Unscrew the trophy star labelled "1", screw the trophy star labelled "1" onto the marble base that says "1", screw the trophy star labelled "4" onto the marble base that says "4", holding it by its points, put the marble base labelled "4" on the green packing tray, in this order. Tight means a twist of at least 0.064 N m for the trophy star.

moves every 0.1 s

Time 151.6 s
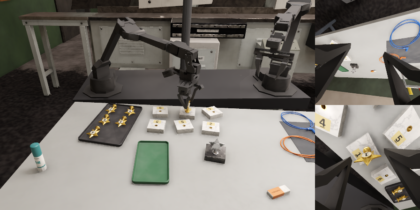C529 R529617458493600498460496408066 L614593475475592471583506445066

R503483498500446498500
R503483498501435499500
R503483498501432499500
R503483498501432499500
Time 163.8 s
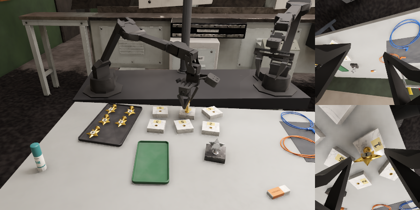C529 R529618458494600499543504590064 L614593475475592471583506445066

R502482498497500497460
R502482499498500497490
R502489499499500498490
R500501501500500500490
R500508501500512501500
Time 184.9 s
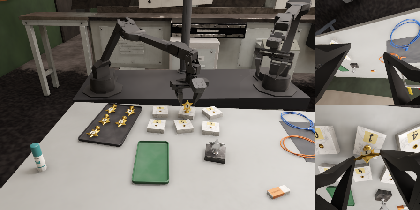C529 R528618458493600498599507513050 L614593475474592471583506445066

R500509504496568501500
R501509504496567501500
R501509504496567501500
R501509504496567501500
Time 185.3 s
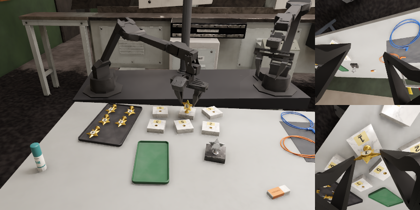C529 R528618458492600499579506439050 L614593475474592471583506445066

R502509504496568501500
R502508503496568501500
R502508503495568501500
R503508502495567501500
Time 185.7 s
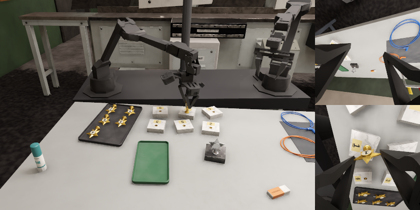C529 R528618458491600500513501401050 L614593475474592471583506445066

R503508502495567501500
R503502500495556499500
R505490498495535497500
R506485497496516496516
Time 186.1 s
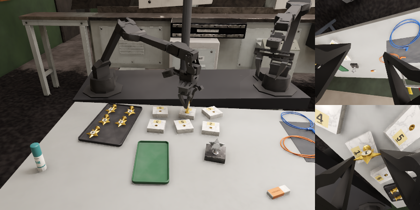C529 R528618459491600500457496410050 L614593475474592471583506445066

R506484496496505496500
hold
hold
R505485498498488496500
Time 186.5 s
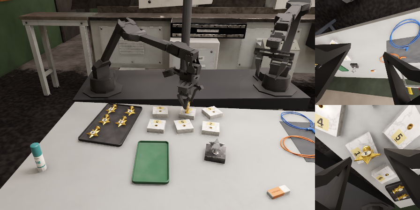C529 R528617458492600499455496411066 L614593475474592471583506445066

R505485498500466497500
R504485498501446498500
R504485498502435498500
R504485498502432498500
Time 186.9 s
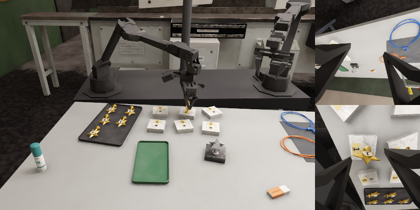C529 R529617458492600499512500401066 L614593475474592471583506445066

R504485498502432498500
R504485499502432498500
R504485499502432498500
R504485499502431498500
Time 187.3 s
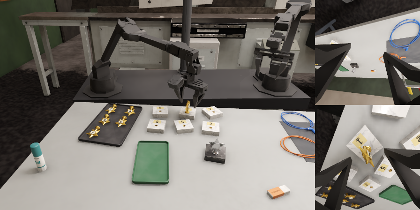C529 R529617458492600499578505438066 L614593475474592471583506445066

R504485499502431498500
R504486499502431498500
R504486500502432498500
R503486500502432498500
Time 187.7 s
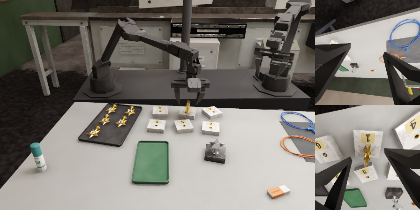C529 R529617458493600499599507512066 L614593475474592471583506445066

R503486500502432498500
R503485500502432498500
R503484499502432498500
R503484499502443498500
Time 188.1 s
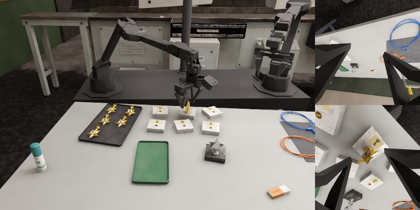C529 R529618458493600499562505578066 L614593475474592471583506445066

R502484499500464498500
hold
R502484499498495497500
hold
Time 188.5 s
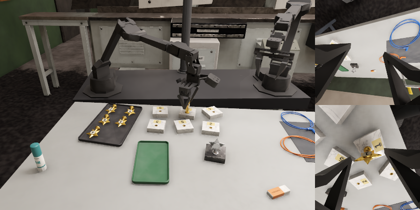C529 R529618458493600499544504590066 L614593475474592471583506445066

hold
R503484499498499497460
R503484499498499497460
R502484499498499497460
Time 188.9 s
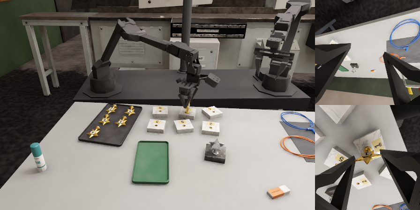C529 R529618458493600499543504590050 L614593475474592471583506445066

R502484499498500497490
R502491500499500498490
R500502501501500500490
R499508502500512501500
R499508502499532501500
R499508502497552501500
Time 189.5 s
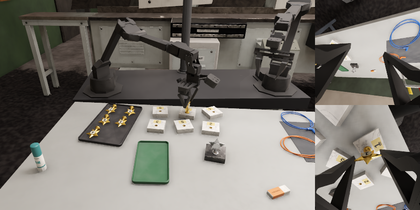C529 R529618458493600499549504587050 L614593475474592471583506445066

R499508502497562501500
R499511502497557501500
R498516504499545502500
R497518504500533503500
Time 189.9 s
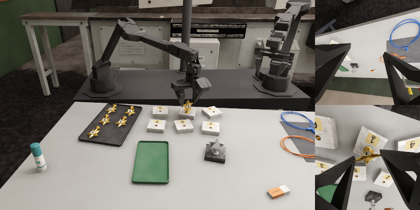C529 R529618458493600499593507535050 L614593475474592471583506445066

R497518505500526503500
R497515504500522503490
R497515504501518503490
R497515504501513503490
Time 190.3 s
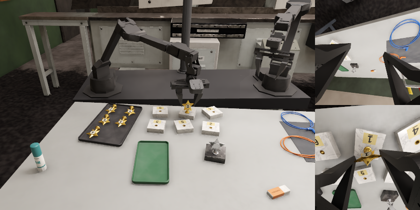C529 R529619458493600499599507510049 L614593475474592471583506445066

hold
R497515504502506503500
hold
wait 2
R500505501500503501500
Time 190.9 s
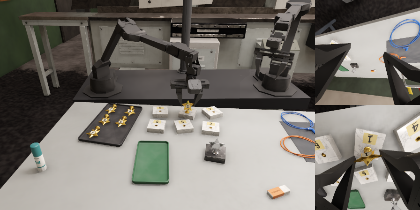C529 R529619458493600499600507505049 L614593475474592471583506445066

R503497499499503499518
R503495499
hold
R504491498
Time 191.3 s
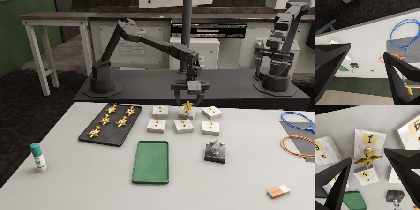C529 R529619458492600500600508502066 L614593475474592471583506445066

R504489498
R504480498498500497500
R503468497497501496500
R499452493496501495500
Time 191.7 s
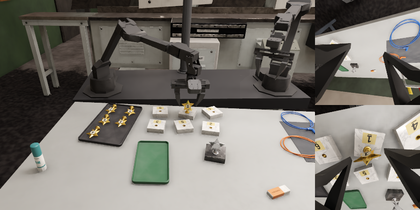C529 R529618458492600500600508502066 L614593475474592471583506445066

R493438487494501494494
R482433476492503494500
R470435465491504494495 L498495498499500501500
R461443457490506494500 L491496496504496503500
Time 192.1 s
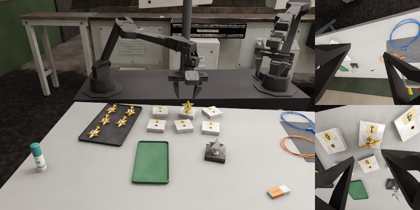C529 R525608454493600497600507500055 L614593475474592471583506445066

R454450452489508495496 L482496493510492506500
R447455453489509495500 L470494489517485511500
R440461456489509496500 L460490486523479514500
R436468461489509496500 L451489483528474516500
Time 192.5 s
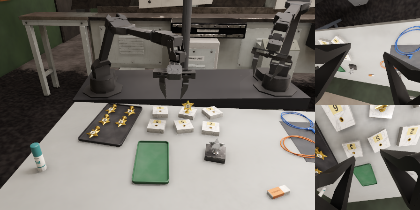C529 R510601440493599490600506492051 L607593474470594482589520459066

R434475466488509497500 L446488480531473517500
R434482472488508498500 L445489478533473517500
R433486476488507498500 L445489476534474516500
R431488481488507499500 L445490474535475515500
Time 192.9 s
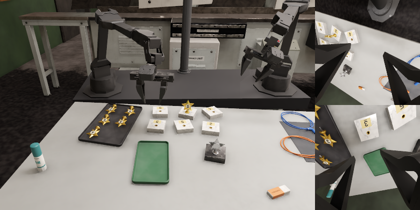C529 R490601431492598483598505483051 L590591468457590504590543498066

R430490484489507499500 L445489473536476515500
R430495487489507500500 L446489472537478514500
R431500489489506500500 L448488472537480514500
R432506493490505500500 L453489474537482513500
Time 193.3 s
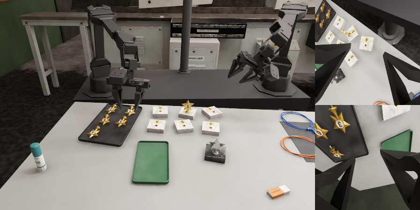C529 R471604427489597477597505476051 L576589462443579523581547536066

R433509497490504500500 L457490475536484512500
R434511502491504501500 L461491476536486511500
R437511506491504501500 L464491477535488511500
R448508508 L469491477534490511500
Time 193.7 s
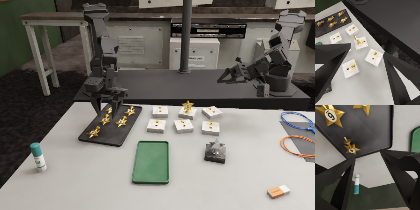C529 R451612427486595472596506471051 L562588455430559540567533567066

R460504508493502500500 L475491476533492510500
R475497505 L481491475532494510500
L486491476530496509500
L491492480524498509500
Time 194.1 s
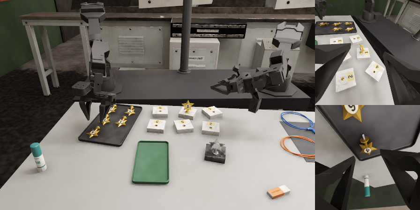C529 R439618430484594470595506469051 L554588448422535551558510581066

R498486498 L494492484517499507500
L497491490510499506500
hold
L500490497501500503500
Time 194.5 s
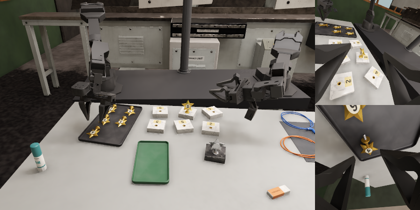C529 R438618430484594470595506469051 L552589443419520556556495583066

hold
hold
R499494497497501499500
R499502497498501499500
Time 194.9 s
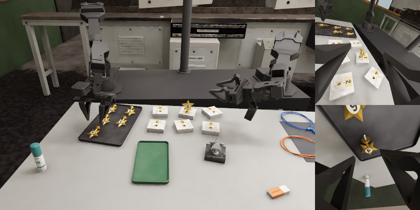C529 R438618430484594470595506469051 L552589443419519556556495583066

R500511497
R501519498500501499500
R502522499
R501520500
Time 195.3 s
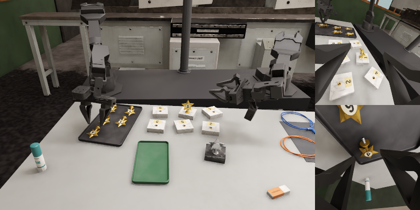C529 R439622430485594470595505468051 L552589443419519556556495583066

R501516499
R501513499
R501509499
R501506499
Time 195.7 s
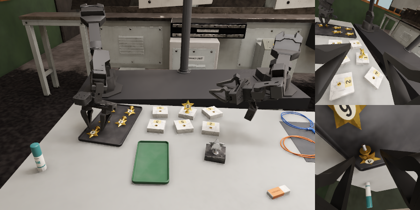C529 R439627430485594470594505467051 L552589443419519556556495583066

hold
hold
R501500499
hold
hold
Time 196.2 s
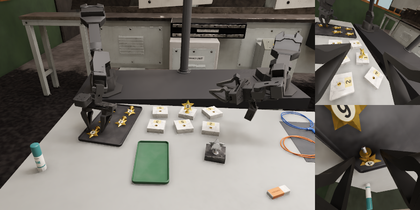C529 R439628430485594470594505467051 L552589443419519556556495583066

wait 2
R501499499499500500460
R501499499499500500460
R501499499500499500460
R502499499500499500500
R502498499500499500460
R501498499499500500490
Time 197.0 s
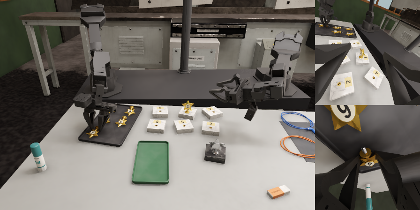C529 R439629430485594470594505468030 L552589443419519556556495583066

R501490498498500500490
R502477496497499499490
R503463495496498499500
R506450495
R515444492493495498500
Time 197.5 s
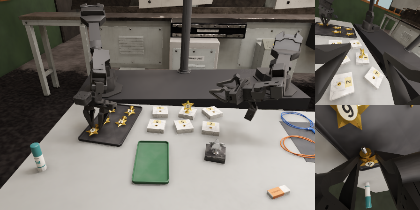C529 R439626430485595472595506469030 L552589443419519556556495583066

R529448491492490497500
R546456489491484497500
R562464489491479496500
R572471490491475496500
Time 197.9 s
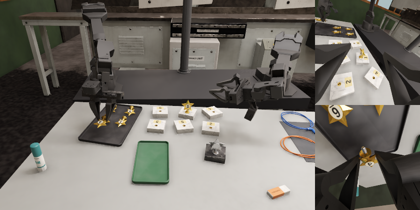C529 R447617429489594467598504479030 L552589443419519556556495583066

R576478493492473496500
R577483497492473496500
R576487502493473496500
R577486507493473496500
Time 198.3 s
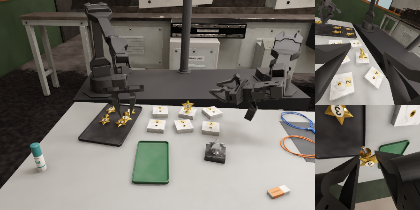C529 R472612428504591460599500511030 L552589443419519556556495583066

R578483510492473496500
R579481514492474496500
R580479517492474496500
R579478521492475495500
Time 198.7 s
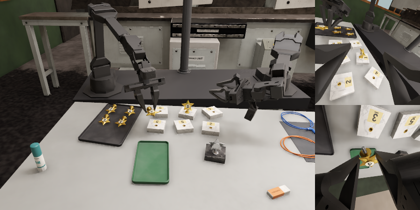C529 R495608432519588457592499539030 L552589443419519556556495583066

R576477523491475495500
R573477525491475494500
R570476528491475494500
R568475532491476494500
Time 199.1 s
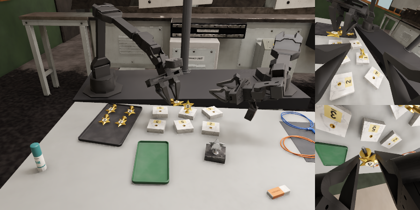C529 R516604440534584458578500563030 L552589443419519556556495583066

R566474536491477494500
R559475536492480494500
R547478532494483495500
R532482523495488496500
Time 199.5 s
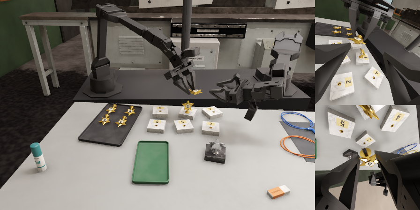C529 R534599450546580461562503578030 L552589443419519556556495583066

R519485512
hold
hold
hold
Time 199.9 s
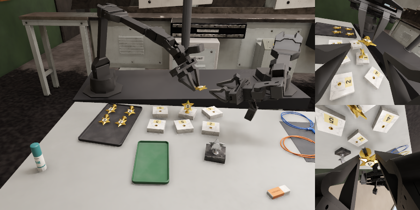C529 R538597454549579462558503582030 L552589443419519556556495583066

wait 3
L496487502497499503500
L491484506496499504500
L484482512494499505500
L478479517493499505500
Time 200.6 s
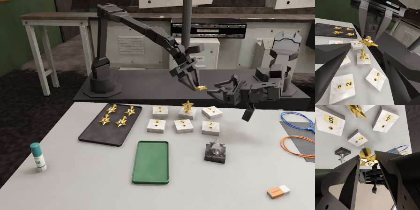C529 R538597454549579462558503582030 L549590444419519555555497583066

L478476518493499505500
L480473517
L484472514495499505500
L487473511
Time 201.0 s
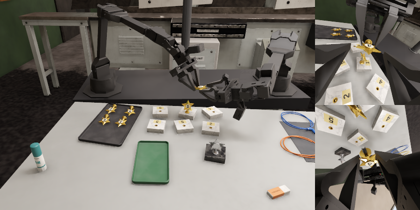C529 R538597454549579462558503582030 L543591448418519554555499584066

L491472509
L493472507
L496471506
hold
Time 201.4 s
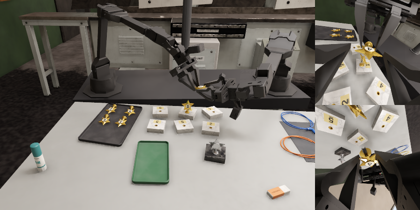C529 R538597454549579462558503582030 L541591450418519554555499584066

hold
hold
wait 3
L500471503495500504460
L500471503495500504460
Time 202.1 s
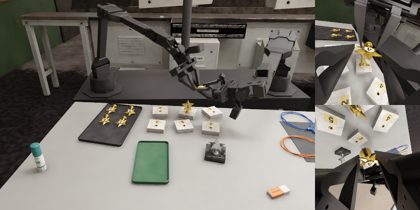C529 R537597453549579462558504582031 L541591450418519554555499584049

L500471503495500504460
R505491501 L500471503496500504490
L500471503496500504490
L500471503496500504490
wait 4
R505491501499499498518
hold
hold
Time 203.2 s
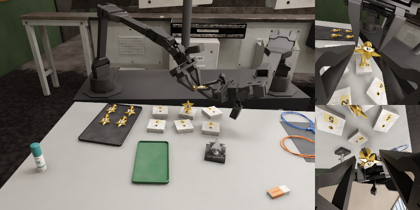C529 R538597453549579462557503582048 L541591450418519554555499584049

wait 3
R498481503498500497500
R492472505 L500472504495500503500
R484463508 L501473507495502498500
R475455509497501496500 L503475511494504490500
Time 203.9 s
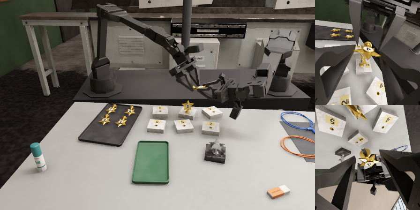C529 R536596455548579463557503582048 L541592450418520554555498584049

R465455508498503497500 L507478515492506479500
R455461506499505499504 L511481517488506470500
R444469505501507502500 L515485517485504464500
R436476505502508504503 L517489516481501461500
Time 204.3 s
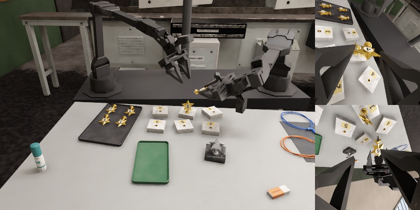C529 R525589457545581462560503580052 L544596454433547557556483581049

R431481507503509505500 L520492515478498461500
R431485510503509505503 L522494513476495462500
R431489514504509505500 L523493511473492464500
R432493517504509506503 L523494509470489466500
